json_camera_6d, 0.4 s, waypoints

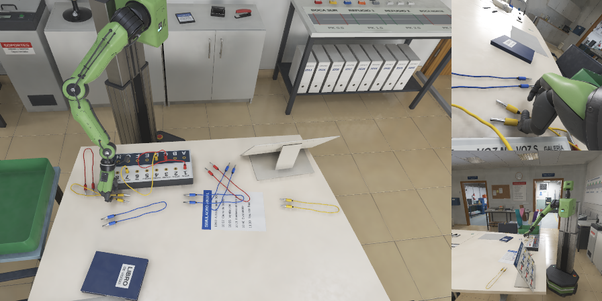R -516 208 1482, 4 66 75, -23 73 -64, 13, tips 17 28 107, 17 67 108, 6 43 74, -10 41 66. Base. Camera 1358, 8 -63 -77
{"arm": {"position": [-0.516, 0.208, 1.482], "rotation": [0.973, 0.140, -0.183, -0.226, 0.735, -0.640], "gripper": 0.013, "thumb": [0.017, 0.028, 0.107], "index": [0.017, 0.067, 0.108], "middle": [0.006, 0.043, 0.074], "ring": [-0.010, 0.041, 0.066]}, "base": [0.000, 0.000, 0.000]}

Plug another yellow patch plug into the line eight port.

{"arm": {"position": [-0.504, 0.227, 1.501], "rotation": [0.973, 0.141, -0.183, -0.227, 0.736, -0.638], "gripper": 0.013, "thumb": [0.017, 0.027, 0.107], "index": [0.017, 0.067, 0.108], "middle": [0.006, 0.043, 0.074], "ring": [-0.010, 0.041, 0.065]}, "base": [0.000, 0.000, 0.000]}
